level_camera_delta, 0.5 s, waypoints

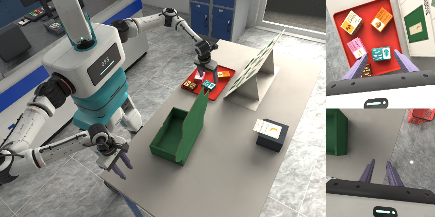R -263 896 437, 16 98 -8, -47 0 -88, 40. L 160 959 1039, 17 97 18, 74 -1 -68, 91. Base. Camera 1818, -9 75 65, 99 12 0

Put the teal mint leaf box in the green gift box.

R500500500 L501554500500501500497 B500500500
